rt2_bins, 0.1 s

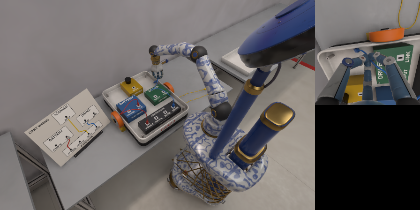R 632 -11 913, 0 -15 -99, -79 61 -9, 0, tips 0 -4 146, 9 4 146, -6 4 149. Base. Camera -183 661 1824, 50 -41 -76, -63 -78 1

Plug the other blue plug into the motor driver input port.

0 128 127 140 128 128 128 255 128 128 128 128 128 128 128 128 128 128 128 128
